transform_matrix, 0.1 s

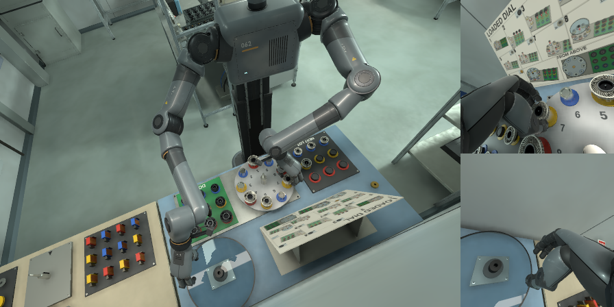R 696 -451 122, 0 1 -100, 90 -43 -1, 46, tips 16 16 124, 26 77 124, 6 78 125, -13 40 66. L 452 -10 53, -1 0 -100, -76 -65 0, 39, tips 17 -18 123, 26 -73 125, 6 -74 125, -13 -42 57. Base. Camera 829 -240 932, -55 2 -83, 24 96 -14
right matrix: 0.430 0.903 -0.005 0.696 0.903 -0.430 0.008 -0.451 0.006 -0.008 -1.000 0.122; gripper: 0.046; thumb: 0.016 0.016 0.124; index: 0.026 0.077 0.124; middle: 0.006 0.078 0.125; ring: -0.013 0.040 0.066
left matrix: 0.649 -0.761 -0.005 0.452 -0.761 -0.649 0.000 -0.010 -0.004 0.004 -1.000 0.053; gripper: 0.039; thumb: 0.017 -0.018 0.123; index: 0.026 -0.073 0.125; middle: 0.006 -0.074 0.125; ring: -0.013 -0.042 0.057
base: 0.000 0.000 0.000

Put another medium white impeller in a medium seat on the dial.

right matrix: 0.429 0.903 -0.005 0.696 0.903 -0.429 0.008 -0.450 0.005 -0.008 -1.000 0.122; thumb: 0.016 0.015 0.124; index: 0.026 0.078 0.124
left matrix: 0.643 -0.766 -0.005 0.453 -0.766 -0.643 0.000 -0.010 -0.003 0.004 -1.000 0.044; gripper: 0.024; thumb: 0.018 -0.032 0.121; index: 0.025 -0.066 0.124; middle: 0.006 -0.066 0.123; ring: -0.013 -0.041 0.057
